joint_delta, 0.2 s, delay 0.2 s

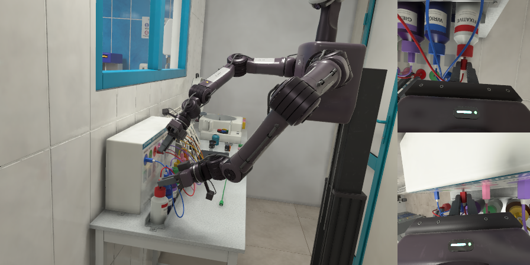R joints 90 10 -119 75 -24 -5 -16, 620 95 208, 42 49 -77, 1 -84 -54, 14. L joints 64 62 -122 99 36 -28 80, 566 272 151, 90 -14 -42, 15 99 -1, 14. Torso joints 864. Base. Camera 330 1217 555, 13 -97 -22, -99 -15 8

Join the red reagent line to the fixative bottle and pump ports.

R492487499471503508496486 L497477488463467501535486 T499 B500500500
